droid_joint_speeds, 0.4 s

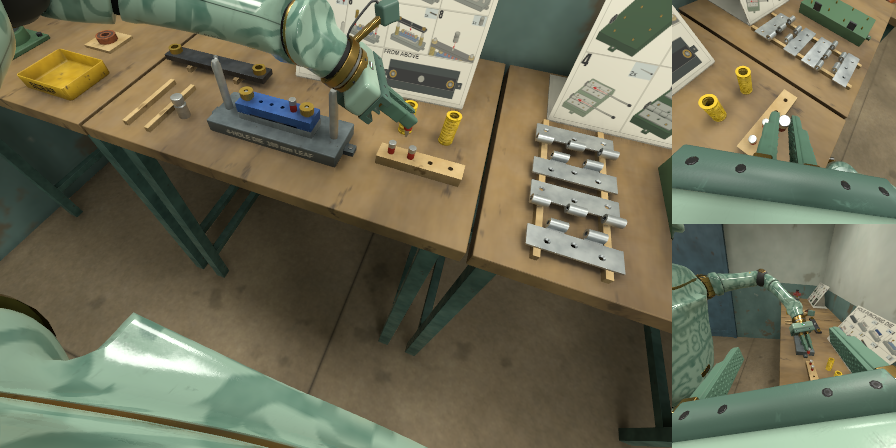R joints 52 40 6 96 -92 116 -94, 453 -259 1231, 2 100 -9, 95 1 30, 110. L joints 111 39 -121 94 -55 25 -46, 587 86 992, 33 -70 -64, -91 -42 0, 13. Torso joints 309. Base. Camera 142 27 1331, 51 21 -84, 38 -92 0

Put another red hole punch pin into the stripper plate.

[0.00, 0.00, 0.00, 0.00, 0.00, 0.00, 0.00, 0.00, 0.36, 0.58, -0.24, 0.35, -0.10, 0.12, 0.01, 0.93, 0.000, 0.000, 0.000, 0.000]
